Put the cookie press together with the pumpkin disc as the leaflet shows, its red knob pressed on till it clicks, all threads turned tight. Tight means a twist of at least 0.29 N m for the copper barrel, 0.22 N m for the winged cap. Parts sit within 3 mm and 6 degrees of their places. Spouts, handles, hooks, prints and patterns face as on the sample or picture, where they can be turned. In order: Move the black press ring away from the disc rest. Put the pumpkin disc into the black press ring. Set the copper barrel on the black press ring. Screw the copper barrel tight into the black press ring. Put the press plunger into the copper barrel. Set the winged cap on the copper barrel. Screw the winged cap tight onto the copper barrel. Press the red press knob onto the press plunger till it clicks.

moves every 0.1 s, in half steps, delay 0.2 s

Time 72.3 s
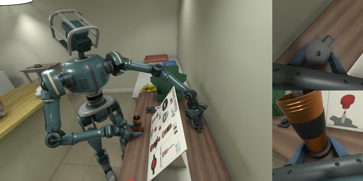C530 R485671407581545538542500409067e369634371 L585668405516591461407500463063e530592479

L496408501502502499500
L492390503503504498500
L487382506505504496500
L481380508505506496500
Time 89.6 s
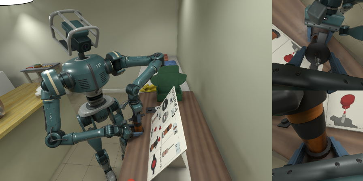C530 R485671407581546538542500409067e369634371 L486642405501600500471500596064e529567463

L498502501498622501500
L500502500500622500500e499494498
Re500500500 L500502500501622502500
L500502500500622500500
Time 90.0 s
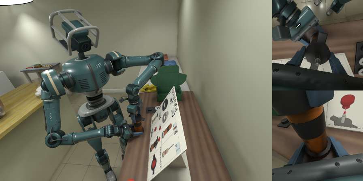C530 R485671407581545538542500409067e369634371 L486642405500600499557500582064e529567464

L500502500498622501500
L500502500498618501500
L500502500500598500500
L500502500500572500513
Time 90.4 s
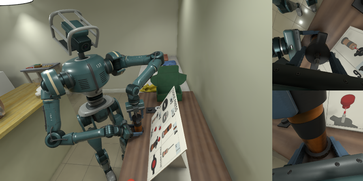C530 R485671407581546538542500409067e369634371 L486642405500600500600500508064e529565463

L500502500500540500500
hold
hold
hold
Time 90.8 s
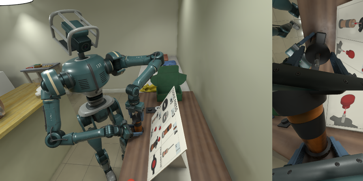C530 R485671407581545538542500409067e369634371 L486642405500600500589500455076e529566463

hold
L500482500
L500468500500496500500
L502468499500478500500
L503478500500454500500e501482507
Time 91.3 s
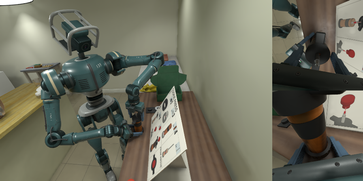C530 R485671407581545538542500409067e369634371 L486641405500600500589500454077e529565463

L502488499500426500500
L500496500501404502500
L500500500503392500500
L500502500502390499500
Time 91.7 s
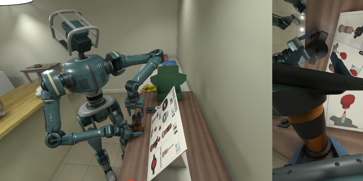C530 R485671407581545538542500409067e369634371 L486636405500600500600500494077e529562464

L500502500502392499500e500494500
L500500500500392500500
L500500500500392500500
L500500500502392499500
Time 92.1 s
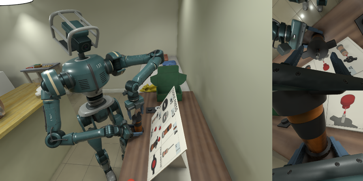C530 R485671407581545538542500409067e369635371 L486636405500600500580500559077e529562464

L500500500502392499500e500494500
L500500500500392500500
L500500500500392500500
L500500500503392500500
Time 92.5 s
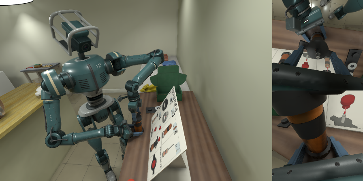C530 R485671407581545538542500409067e369635371 L486636405500600500513500599077e529562464

L500500500503392500500e499496496
L500500500500392500500
L500500500500390500500
L500502500502394499500
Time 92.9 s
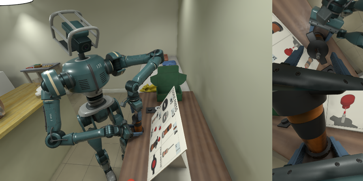C530 R485671407581545538542500409067e369634371 L486636405500600501439500579077e529562464

L500506500502412499500e499496498
L500516500500436500500
L498526501500466500500
L500532500500488500481
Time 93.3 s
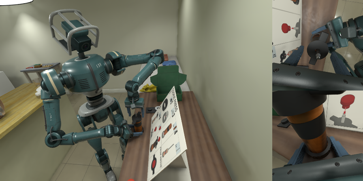C530 R485671407581545538542500409067e369634371 L486636405500600500401500517077e529562464

L500524500
L500510500
hold
L500500500500504500500
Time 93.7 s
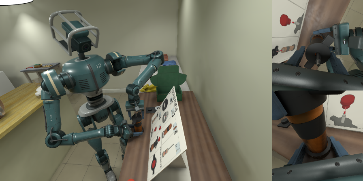C530 R485671407581545538542500409067e369635371 L486642405500600500400500502065e529564463

L500500500500524500500
L500500500500548500492
L500500500500574500500
L500502500498596501500e500498500
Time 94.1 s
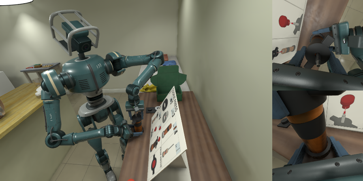C530 R485671407581545538542500409067e369635371 L486642405500600500400500509063e529564463

L500502500498606501500
L500502500497608500500
L500502500498608501500e500496500
L500502500498608501500
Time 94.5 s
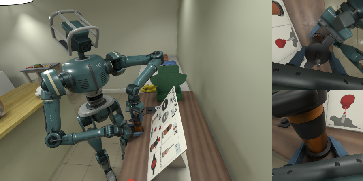C530 R485671407581545538542500409067e369634371 L486642405500600500426500567063e529564462

L500502500498608501500
L500502500498610501500
L500502500498608501500e500496500
L500502500498608501500
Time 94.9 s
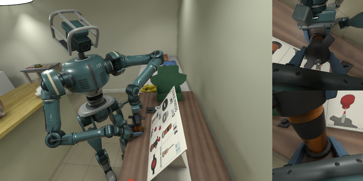C530 R485671407581545538542500409067e369634371 L486642405501600500496500600063e529564462

L500502500498608501500
L500502500500608503500
L500502500498608504500
L500502500498604504500e500496503
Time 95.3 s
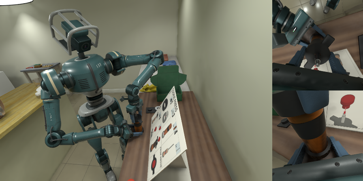C530 R485671407581546538542500409067e369634371 L486642405501600500576499565063e529563462

L500502500500586503500
L498502501500568503500
L498502501500558503500
L498502501500556503500
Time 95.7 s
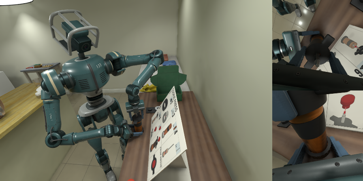C530 R485671407580546538542500409067e369635371 L486642405501600500600499508063e528563462

L498502501500554503500
L500502500500548503500
L498502501500534503500
hold
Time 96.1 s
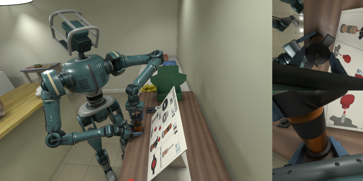C530 R485671407581546536541500409067e368636373 L486642405501600500594499466064e529563462

hold
R500500500500500500500
hold
hold
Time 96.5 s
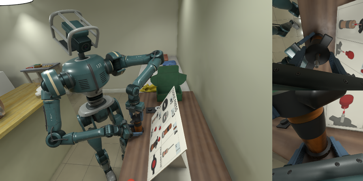C530 R485671407582545536540500408067e368636373 L486642406500600500591500458063e529563463

hold
R500500500500500500500
hold
L499500498501502502500
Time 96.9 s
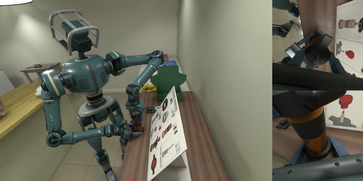C530 R486671407582545535539500408067e368636373 L486642406500600500590499457063e529563462

hold
R500500500500498500526 L499502498501502502518
hold
hold
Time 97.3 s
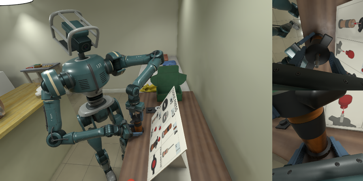C530 R486671407582545535538500408067e367637374 L486642405501600500590500456063e529563462

hold
hold
hold
hold
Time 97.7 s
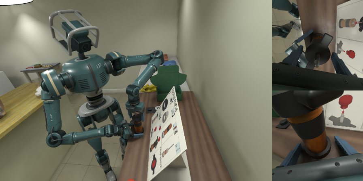C530 R486671407582545535539500408093e368636373 L486643405500600500590500455081e529563462

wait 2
R490494497500496500500 L500490500
R478486492498492501500 L500474500
R463474483500496503500 L502448499496498498500
R455466472499500506471 L506424498492494496500
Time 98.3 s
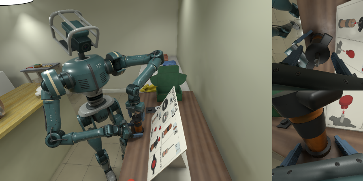C530 R484670406581545537541500409093e367636372 L486641405500600500590500455081e529563462

R459470448499512521500 L513406494485486494500
R473480412498526542500 L523396487477476490500
R485488384497540554500 L530394476473468491500e496448544
R491488374494548556500e543472468 L532398467473460496500
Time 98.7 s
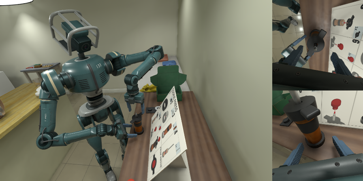C530 R476664398577554532536504407077e360632368 L488624405503600492592494462081e529556468

R495488371494554553500e555470466 L534406453477452503500
R496486367495556545500 L538414439479444509500
R498486369497556535500 L539420433483442514500
R498482366498558527500 L540416435486446514500
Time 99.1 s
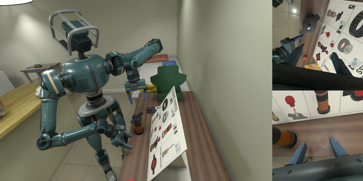C530 R474661371557582505498508400064e367627362 L495602397510596475599488495081e528547475

R496484370498556520500 L537416447489454512500
R496484367498556514500 L537416460491464507500
R496488383499550508500 L528432475494476505500
R498496404499540506500 L517458486497486502500
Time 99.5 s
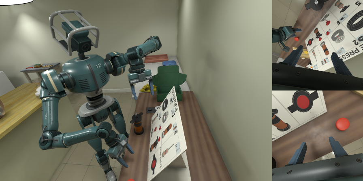C530 R473658343538591484457502410064e377620357 L503584385511595470594499533081e525542471

R503508439500524503500 L508482494
R506518469 L502494499
R507520492
hold
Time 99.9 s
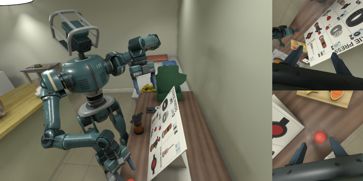C530 R473658324530592475435500424064e384616355 L506576382512594469591502541081e523539469

L500502500
R500500500
hold
hold
R498506497
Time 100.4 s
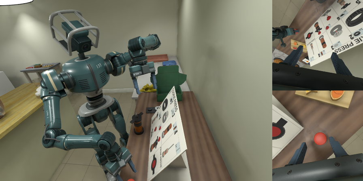C530 R473660324530592475436500423064e385616356 L506576382512594469591502541081e524539469

R495512494
R497522490
R501530489
R508534491
R509534493
